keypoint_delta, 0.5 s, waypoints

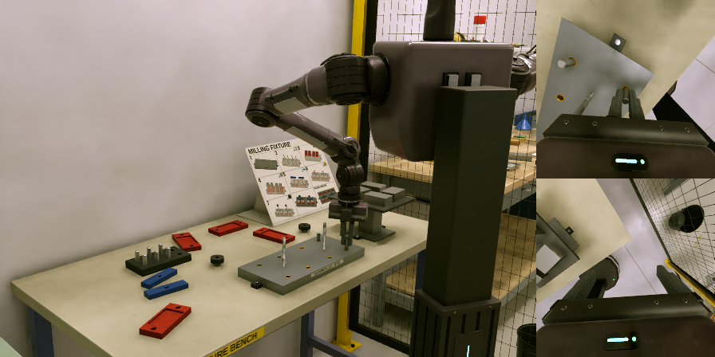R 648 389 1840, 0 100 0, 95 0 31, 110. L 248 592 1561, 1 100 1, 95 0 -31, 10. Base. Camera 1500, 0 25 97, 100 -1 0

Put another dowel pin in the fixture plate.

R500500500500500500500500500 L500511500490500503510500496 B500500500
